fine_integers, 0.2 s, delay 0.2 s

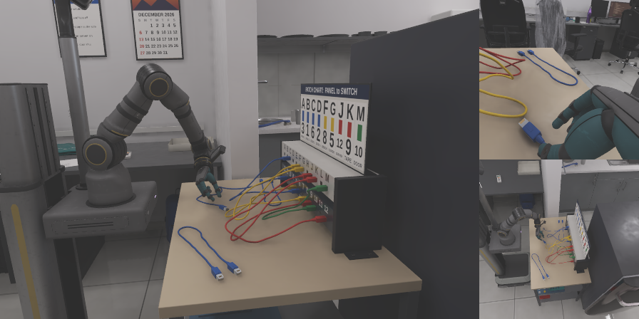R 390 -10 37, 50 -39 -77, -61 -79 0, 14, tips 13 21 104, 13 57 105, 5 37 62. Base. Camera 366 -1004 394, 10 97 -23, 99 -11 -3
38995,-974,3693,26166,-8966,9421,1365,1268,2079,10404,1266,5733,10543,524,3675,6235,0,0,0

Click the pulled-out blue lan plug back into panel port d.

39167,-966,3207,26178,-8945,9459,1373,1256,2084,10407,1254,5755,10541,520,3674,6171,3,19,-1
